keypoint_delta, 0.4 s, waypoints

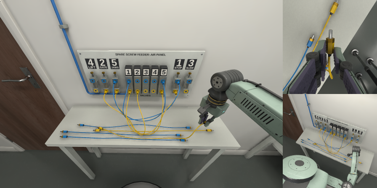R 318 437 334, 8 100 4, 45 0 -89, 12. Base. Head 0 38. Camera 560, 0 61 79, 100 0 0

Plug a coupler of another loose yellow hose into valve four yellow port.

R406433504492499495496499529 B501500500 E498500
